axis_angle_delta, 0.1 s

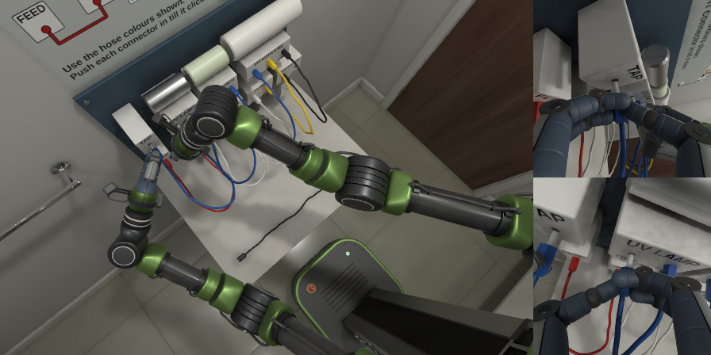R 779 200 321, 58 -5 -81, 30 -91 28, 0, tips 0 -10 130, 12 -1 128, -12 14 131. L 784 281 324, 69 -71 -12, -23 -38 90, 0, tips 0 9 130, 12 -1 128, -12 -15 131. Base. Camera 417 254 991, 20 -20 -96, -65 -76 2

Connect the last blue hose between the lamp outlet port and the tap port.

right position: 0.5 0.1 0.0; rotation: 0.59 -0.79 0.17 0.1; thumb: 0.0 0.5 -0.2; index: 0.0 0.0 -0.1; middle: 0.0 -1.5 -1.1
left position: 0.5 0.1 0.1; rotation: 0.09 0.32 0.94 0.1; gripper: 0.0; thumb: 0.0 -0.6 -0.3; index: 0.0 0.0 0.0; middle: 0.0 1.3 -0.8
base: 0.0 0.0 0.0
